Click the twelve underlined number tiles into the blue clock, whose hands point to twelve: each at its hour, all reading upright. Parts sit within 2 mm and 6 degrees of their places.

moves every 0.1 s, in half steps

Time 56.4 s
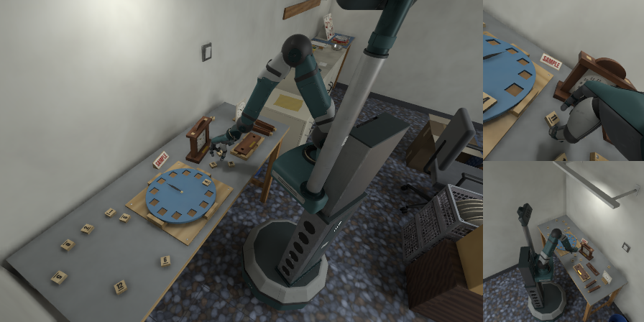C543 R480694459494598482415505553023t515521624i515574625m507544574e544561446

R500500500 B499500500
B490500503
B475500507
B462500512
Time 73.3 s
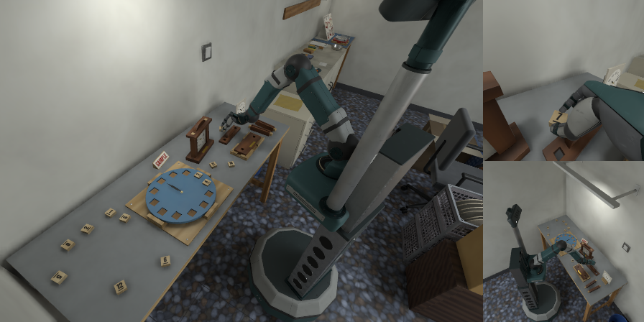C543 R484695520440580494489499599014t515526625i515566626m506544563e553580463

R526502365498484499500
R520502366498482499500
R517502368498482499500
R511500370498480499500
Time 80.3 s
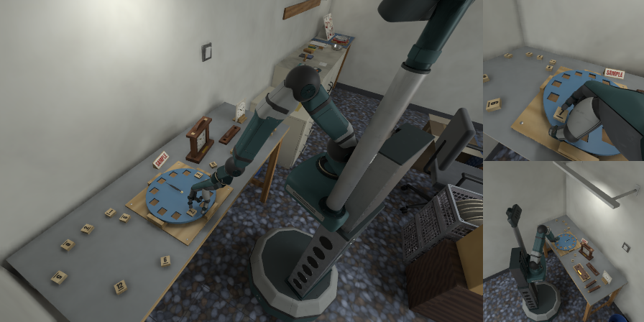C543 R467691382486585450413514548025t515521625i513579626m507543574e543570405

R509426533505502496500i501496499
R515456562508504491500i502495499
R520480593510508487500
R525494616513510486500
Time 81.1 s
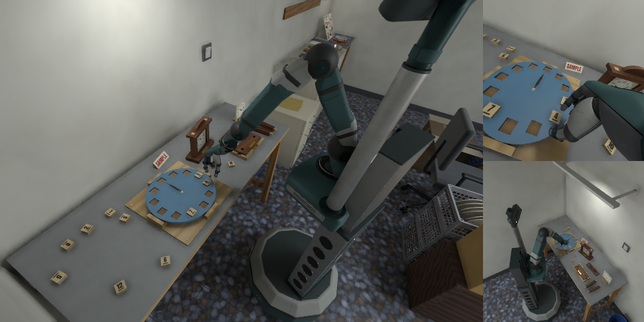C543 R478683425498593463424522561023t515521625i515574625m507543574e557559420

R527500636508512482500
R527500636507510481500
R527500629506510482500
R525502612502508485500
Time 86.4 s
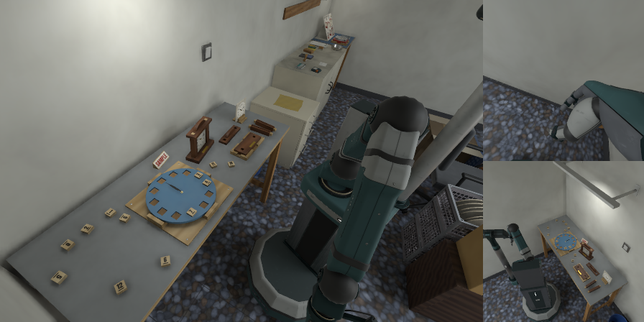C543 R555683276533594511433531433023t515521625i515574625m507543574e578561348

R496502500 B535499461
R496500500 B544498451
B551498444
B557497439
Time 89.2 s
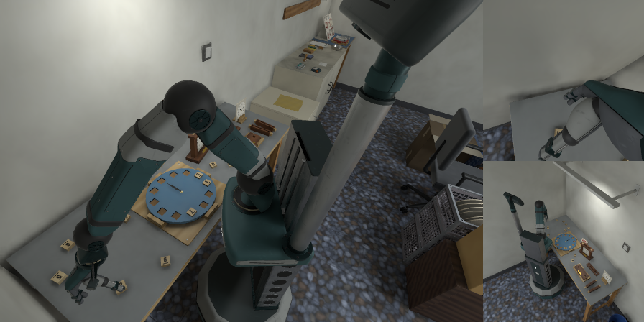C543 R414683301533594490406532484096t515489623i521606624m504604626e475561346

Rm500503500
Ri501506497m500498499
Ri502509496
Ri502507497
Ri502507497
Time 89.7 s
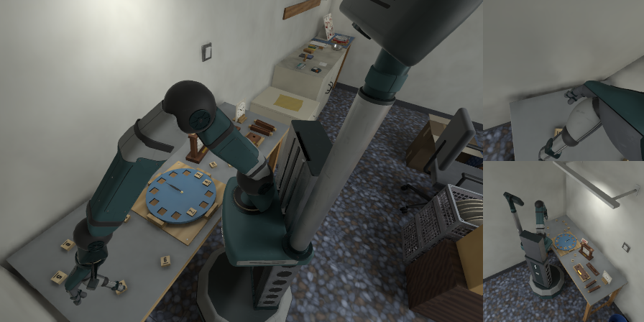C543 R414683301533594490406532484096t515488623i523611622m504604625e475561346

Ri502507496
Ri501507496
Ri501507496
Ri501507496
Ri501507496
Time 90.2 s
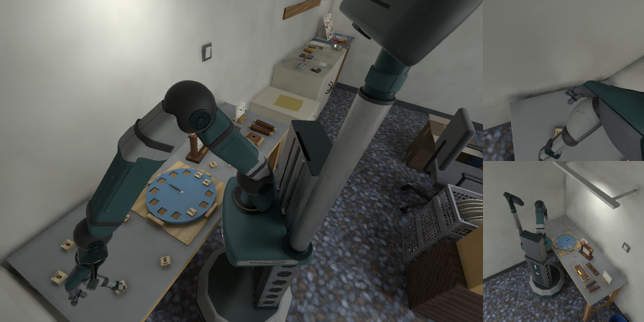C543 R414683301533594490406532484096t515488623i524617619m504604625e475561346

Ri500507495
Ri500507495
Ri500507495
Ri501507495
Ri501507495
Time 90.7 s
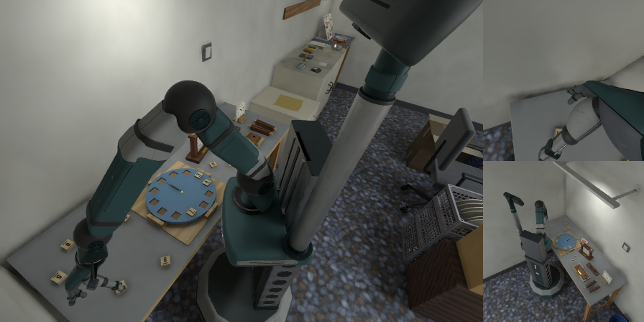C543 R414683301533594490406532484096t515488623i524623616m504604625e475561346

R494498502502500498500i501507495
R486498507504500496500i501507495
R465494516507500491500i501507495
R438488526513502483500i501506495
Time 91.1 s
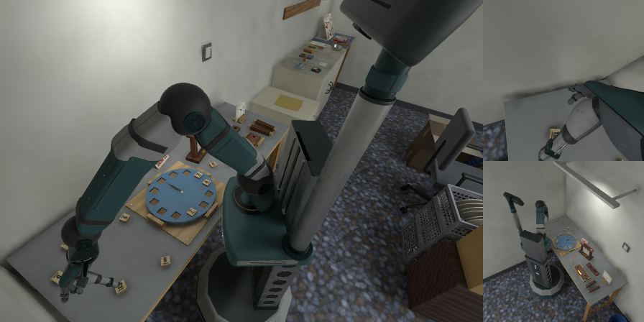C543 R409682303538592494408537486096t515488623i525630611m504604625e473562346

R412484536516502477500i500506494
R397484543518500473500i500506494
R405498543514498473500
R422520535510498477500i501506494
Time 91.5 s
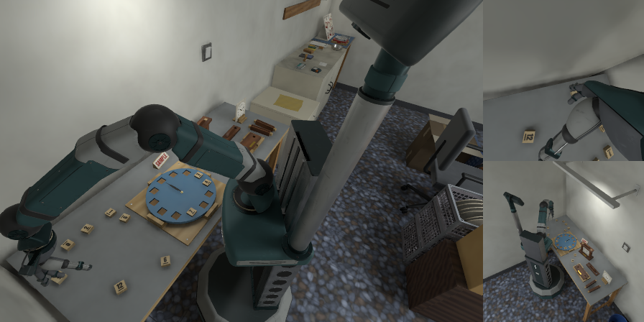C543 R389680312556583504418556492096t515488623i525633608m504604625e457575346

R451542521507498485500i501506494
R479558509i501506494
R494550502500500500500i501506494
R498530500i501506494
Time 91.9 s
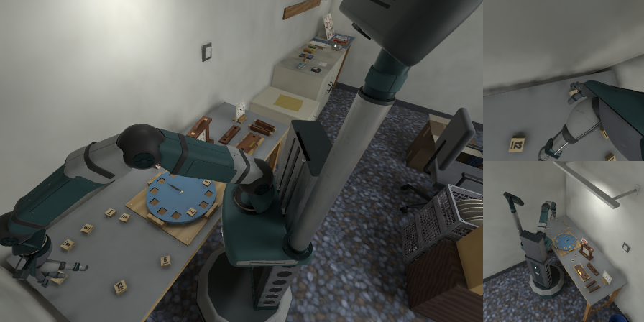C543 R385690315560580506421561492096t515488623i526637604m504604625e448587345

R500514500i500506494
Ri500505494
Ri500504495
R500500500
hold
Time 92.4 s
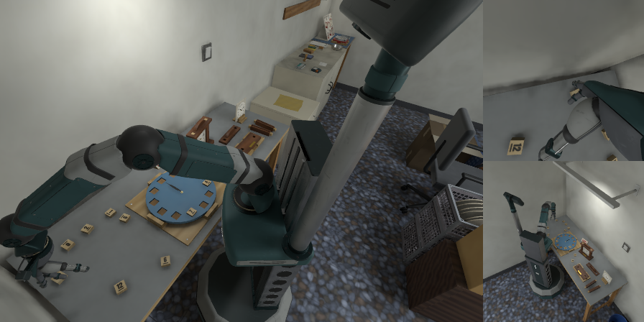C543 R385692315560580506421560492096t515488623i526642599m504604625e448588345

hold
R500486500
R500468502
R498444502
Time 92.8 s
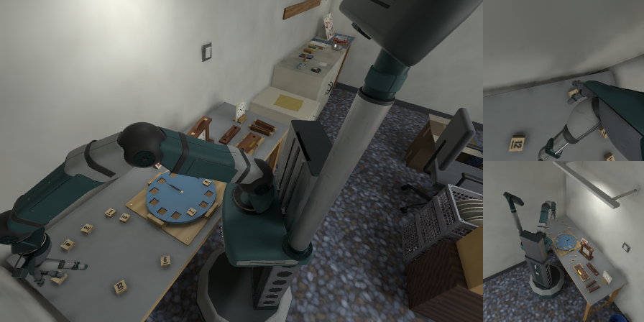C543 R385687315560580506420560492096t515488623i526643598m504604625e449586345

R494428506500502500500
R483444517500504500500
R474470528500506498500
R474490528500506498500
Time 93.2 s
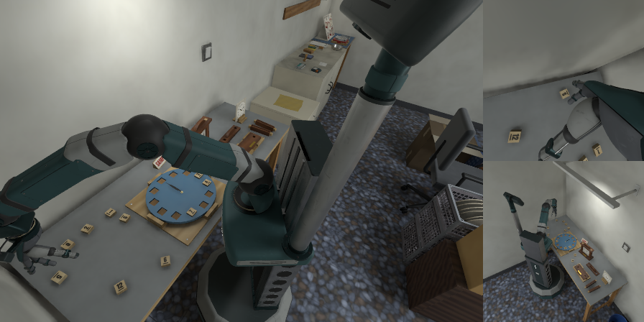C543 R381677319560580504420560495096t515488623i526643598m504604625e450583348

R483498519500504500500
R493500509500502500500
R498500502
hold
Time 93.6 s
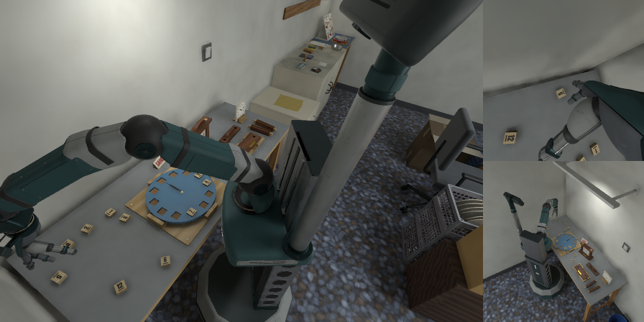C543 R379677321560580503420560496096t515488623i526643598m504604625e449584349

hold
hold
R500500502500494500500
R501500508500486500500
R501500518500466500500
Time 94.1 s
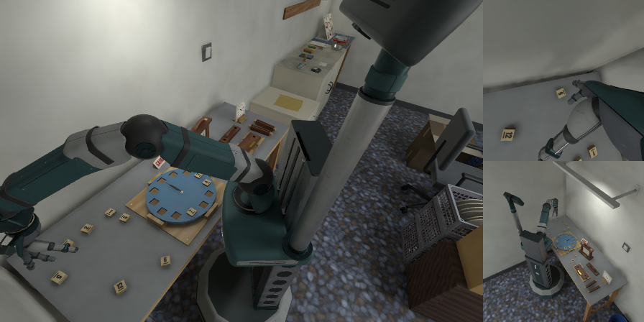C543 R379677322560580508421560489096t515488623i526643598m504604625e449584349

R500500526500446500500
R496508528500436500500
R494524528500436500500
R493552521500452500500
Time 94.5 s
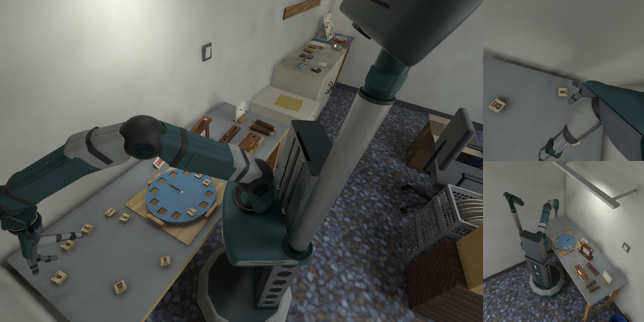C543 R378681329550580534434560455096t515488623i526643598m504604625e447585350

R495578512500472500500
R498588504500488500500
R500582502
R502554504
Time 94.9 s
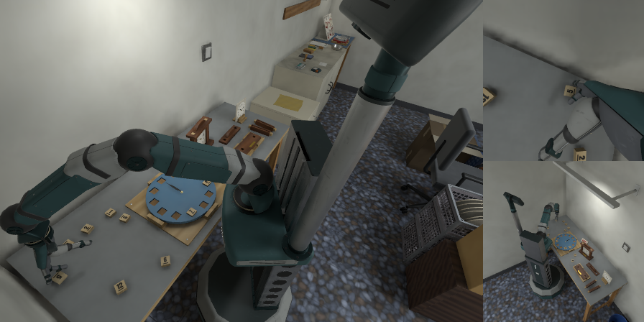C543 R378698330547580538438560450096t515488623i526643598m504604625e443594349

R503526508
R507508520
R512502531
R515500537
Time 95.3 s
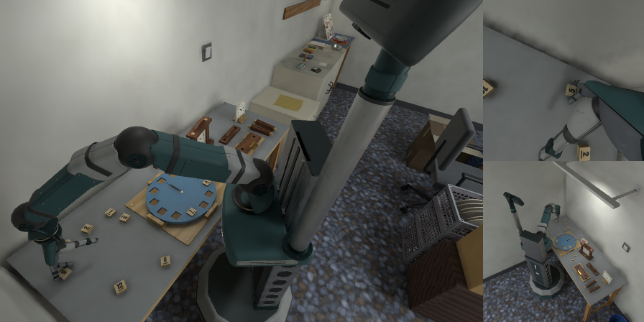C543 R379700335547580538438560450096t515488623i526643598m504604625e442593351

R515498537
R510498525
R505500514
hold
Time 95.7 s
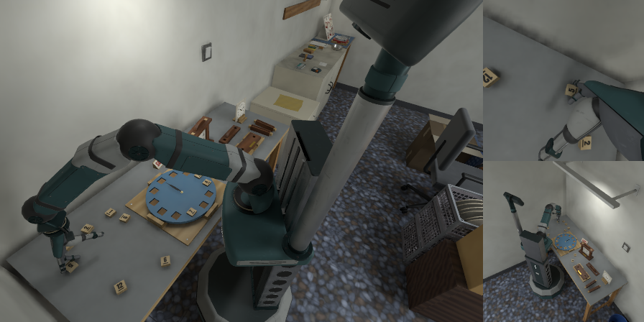C543 R381700340547580538438560450096t515488623i526643598m504604625e443590354

hold
R500498500
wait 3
R500500498500502500500
R504500494500510500500
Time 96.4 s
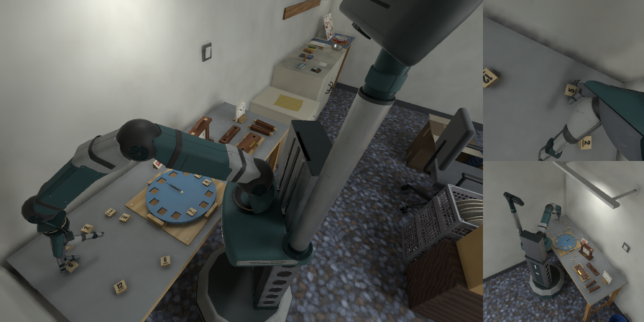C543 R381700340547580537437560451096t515488623i526643598m504604625e443590354

R507500487500522500500
R511500479500542500500
R514500473500562500500
R512500467500574500500
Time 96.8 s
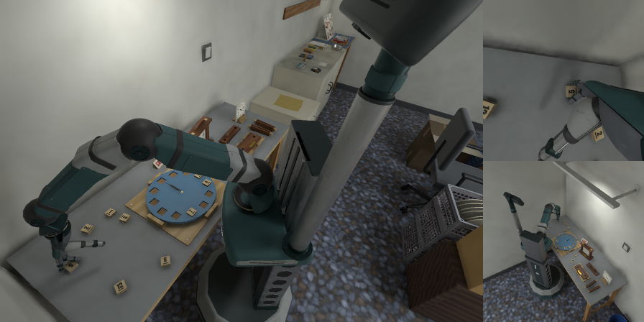C543 R384700334558580517423560477096t515488623i526643597m504604625e444589353

R507498461500578500500
R503500460500578500500
R497500460500578500500
R492500466500572500500
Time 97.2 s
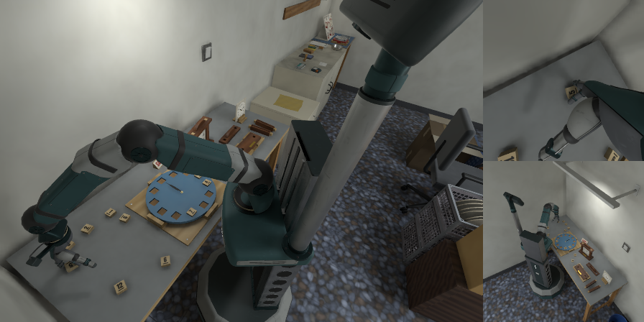C543 R384700324558580482424560524096t515488623i526643597m504604625e446588350

R490500471500562500500
R491500481500540500500
R495500490500520500500
R498500498500508500500
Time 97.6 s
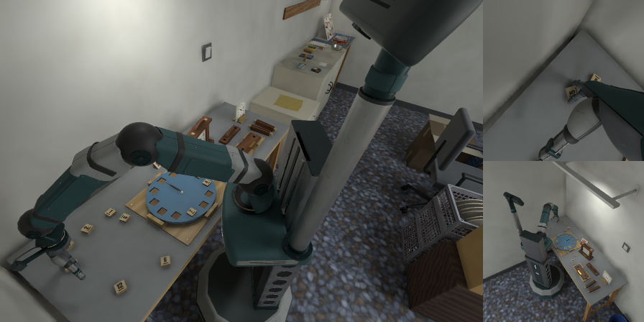C543 R383700320551580468433560543096t515488623i526643597m504604625e446589349

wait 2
R500500500
R500498500
R500488500
R500476500
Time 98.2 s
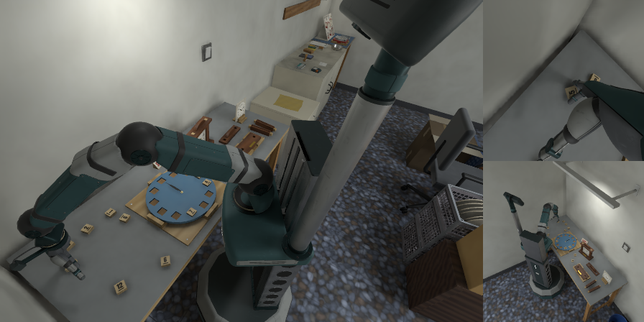C543 R382699320551580467433560543096t515488623i526643597m504604625e446588349

R500464502
R497458510500498500500
R484470533500492500500
R472488556500484500500
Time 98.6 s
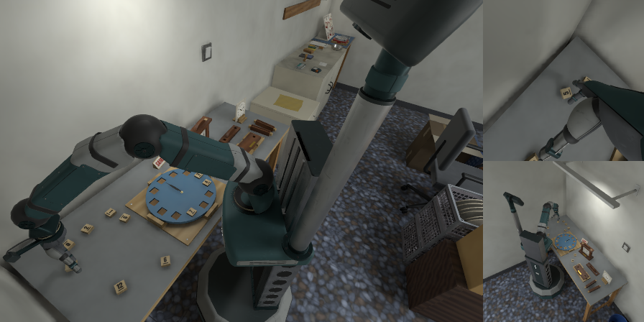C543 R381692323551580469432560542096t515488623i526643597m504604625e447585351

R461498573500478500500
R457500579500476500500
R470500560500482500500
R484500533500490500500
